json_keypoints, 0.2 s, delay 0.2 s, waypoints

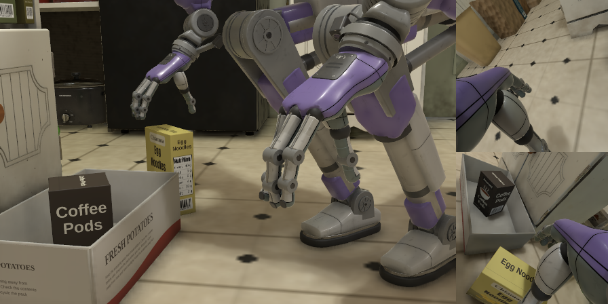R 195 -458 229, 0 -1 -100, 100 0 0, 96, tips 15 -19 119, 21 113 120, 4 114 121, -13 114 117. L 380 220 254, 0 0 -100, -100 0 0, 96, tips 15 12 123, 21 -106 124, 4 -106 125, -13 -107 122. Camera 764 622 413, -55 -81 -22, -82 57 -2
{"right": {"points": [194.2, -456.6, 348.6, 136.5, -457.8, 228.4, 252.5, -457.4, 228.7], "thumb": [14.8, -19.3, 119.1], "index": [21.4, 112.9, 119.8], "middle": [4.3, 113.5, 121.0], "ring": [-12.8, 113.8, 117.3]}, "left": {"points": [380.2, 220.0, 373.7, 322.4, 220.1, 253.6, 438.4, 220.0, 253.8], "thumb": [15.0, 12.0, 123.1], "index": [21.1, -105.7, 124.2], "middle": [4.0, -106.2, 125.3], "ring": [-12.5, -106.9, 121.5]}}

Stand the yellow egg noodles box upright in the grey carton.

{"right": {"points": [192.9, -458.8, 342.6, 135.3, -459.2, 222.3, 251.3, -459.3, 222.8], "thumb": [14.8, -18.2, 119.7], "index": [21.4, 113.5, 119.7], "middle": [3.4, 112.9, 121.7], "ring": [-12.7, 113.8, 117.9]}, "left": {"points": [380.6, 220.4, 373.8, 322.6, 220.4, 253.8, 438.6, 220.3, 253.8]}}
